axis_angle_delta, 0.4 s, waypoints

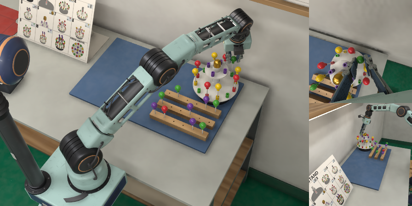R 715 -231 178, 29 12 -95, 54 -84 6, 24. Base. Camera -441 -613 1421, 51 35 -78, 50 -87 -6

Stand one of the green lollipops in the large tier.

position: 0.1 -0.1 -0.2; rotation: 0.13 -0.58 -0.81 0.2; gripper: 2.0
